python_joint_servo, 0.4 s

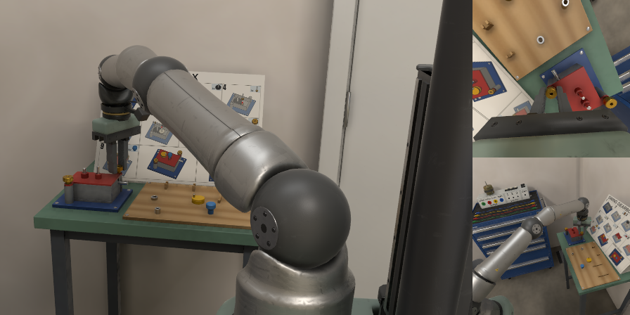R joints 53 72 -26 33 25 78 145, 413 -629 62, 1 0 -100, 52 86 0, 21. Torso joints 542. Base. Camera 103 604 502, 2 -95 -31, -100 -4 4
arm.servo_j([0.917, 1.249, -0.448, 0.569, 0.435, 1.369, 2.528])
arm.gripper.move(0.021)
torso.move(0.542)
base.move(0.000, 0.000, 0.000)

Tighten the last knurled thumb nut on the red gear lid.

arm.servo_j([0.937, 1.252, -0.385, 0.548, 0.373, 1.380, 2.060])
arm.gripper.move(0.027)
